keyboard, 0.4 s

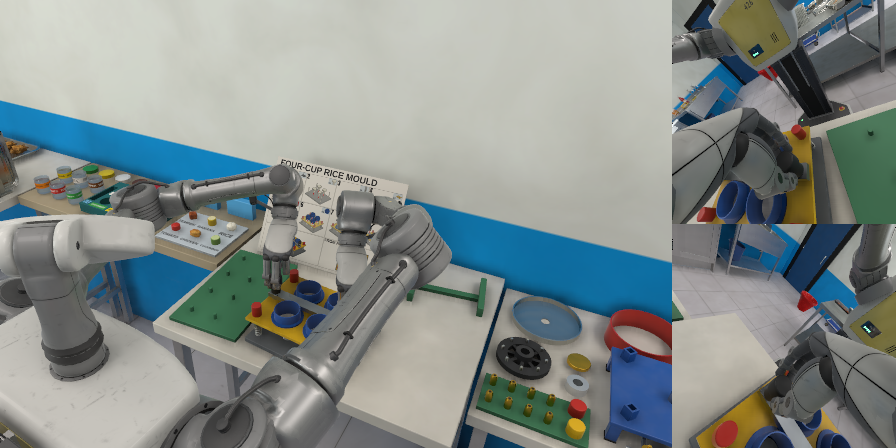R 63 754 862, 0 100 -1, -8 -1 -100, 29, tips 15 27 134, 26 73 135, 6 72 135, -11 47 60. L -130 754 976, 0 100 -1, 8 1 100, 29, tips 15 -27 134, 26 -72 135, 6 -72 136, -11 -47 60. Base. Camera 893, 1 52 85, 100 -3 0

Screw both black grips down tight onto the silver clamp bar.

R> a1 q41 z13 thumb -1 -7 0 index 0 6 0 middle 0 9 0 ring 0 -2 5 L> a1 q41 z13 thumb -1 7 0 index 0 -8 0 middle 0 -8 0 ring 0 1 4
